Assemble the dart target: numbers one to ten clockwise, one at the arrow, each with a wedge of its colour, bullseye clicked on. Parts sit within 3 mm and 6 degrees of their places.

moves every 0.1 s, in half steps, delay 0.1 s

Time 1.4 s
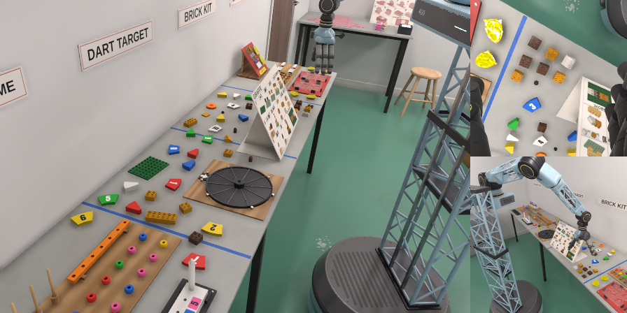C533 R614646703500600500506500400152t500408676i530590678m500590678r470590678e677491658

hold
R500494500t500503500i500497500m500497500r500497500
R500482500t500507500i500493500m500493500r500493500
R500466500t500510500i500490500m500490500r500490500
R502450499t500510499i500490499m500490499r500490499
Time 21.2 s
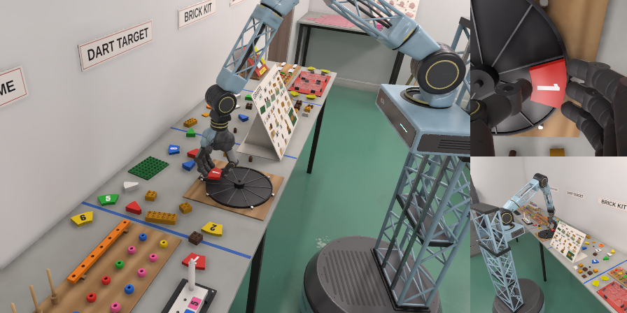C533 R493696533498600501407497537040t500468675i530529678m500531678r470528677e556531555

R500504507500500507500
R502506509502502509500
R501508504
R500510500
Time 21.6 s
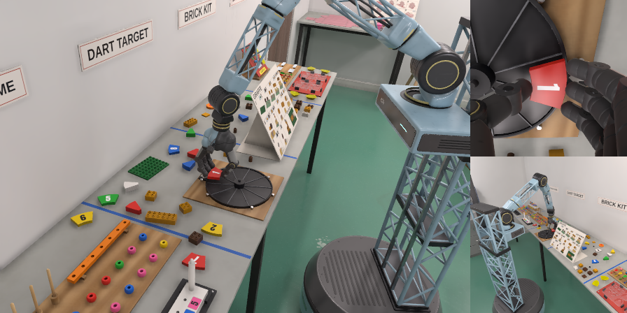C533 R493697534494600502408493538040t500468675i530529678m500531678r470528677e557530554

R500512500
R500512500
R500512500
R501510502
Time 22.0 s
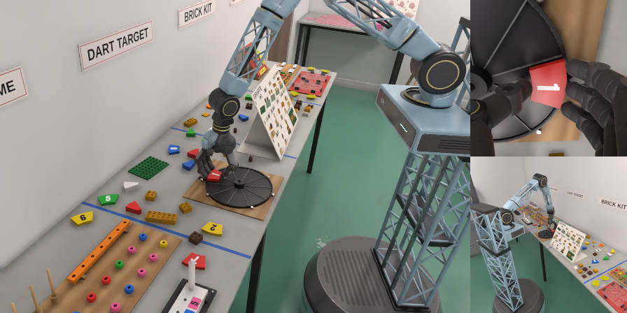C533 R493699534493600502408493538040t500468675i530529678m500531678r470528677e556532553

R500508500
hold
hold
hold
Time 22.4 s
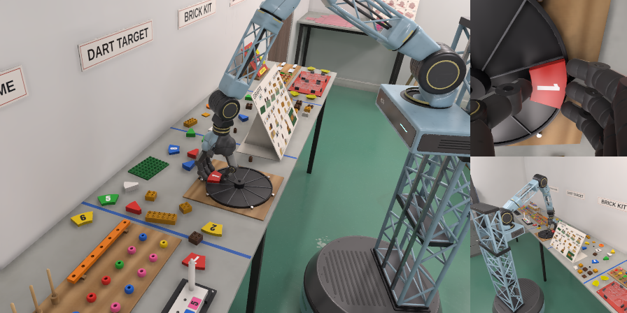C533 R493700534494600502408493538040t500468675i530529678m500531678r470528677e555533553

Rm500497500
R500500500t500501500m500499500
Rt500499500i500501500m500501500
Rr500501500
Rt500499500i500502500m500501500r500502500
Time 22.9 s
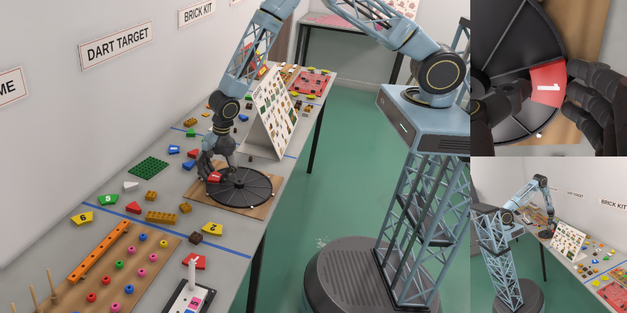C533 R493700534493600502408493538041t500467675i530529678m500532678r470528677e555533553

Rt500498500m500501500
Rt500497500i500504500m500503500r500504500
Rt500496500i500504500r500504500
Ri500504500r500505500
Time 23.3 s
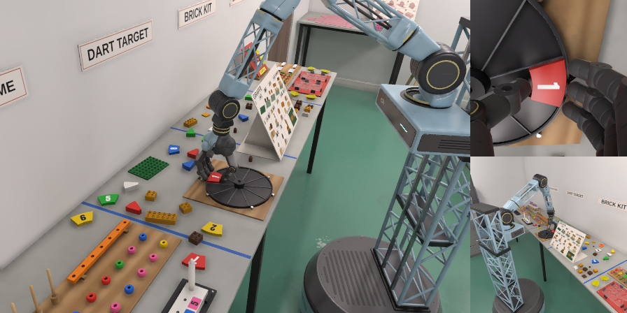C533 R493700534493600502408493538045t500466675i530531678m500533678r470531677e555533553

Ri500503500
R500498500t500498501m500501500r500503501
R500488500t500496501i500504501m500504500r500504501
R502476499500498500500
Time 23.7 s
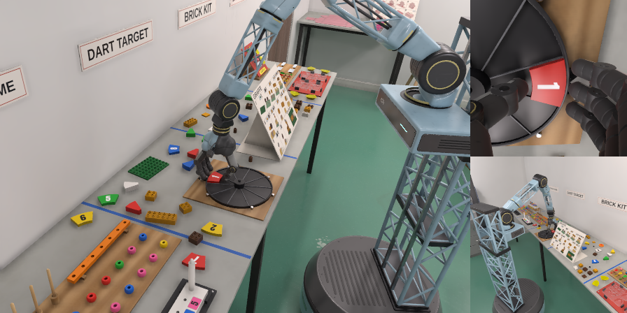C533 R493700534493600502408493538050t500463675i530535678m500536678r470535678e555533552

R502460489500492500500t500497500i500503500
R502450472500482500500m500501500
R499454438500460497500
R501468410501442494500
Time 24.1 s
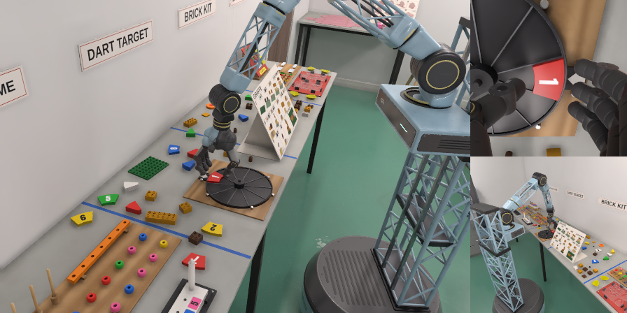C533 R493693532493600502406493532056t500459676i530539678m500539678r470538678e558528553

R500484396502432493500e489516488
R500492391502430493500
R501496393502430493500
R501500393504430495500
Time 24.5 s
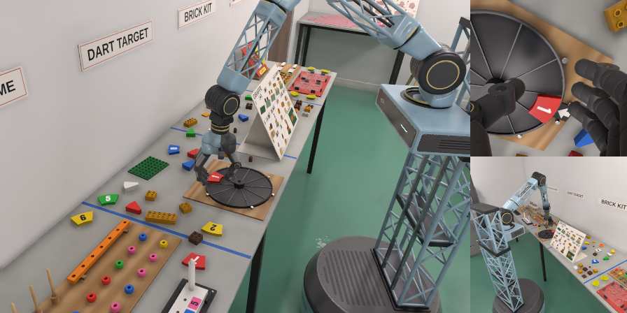C533 R493689512497600501401497489057t500459676i530539678m500539678r470538678e557529550

R500502391505430496500
R502508392505430496500e476540458
R501516403503438498500
R500526423503450498500
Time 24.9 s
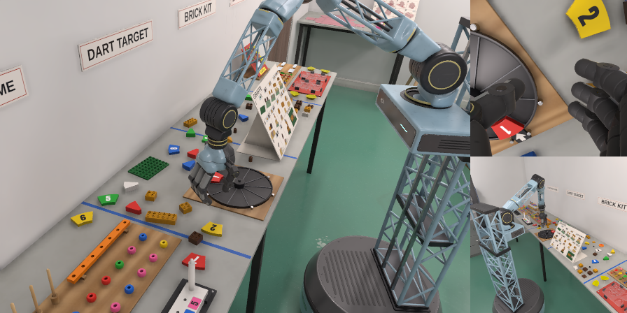C533 R493689490499600503418501442057t500459676i530539678m500539678r470538678e552536542

R500530453502470499500
R500528483
hold
R500504503
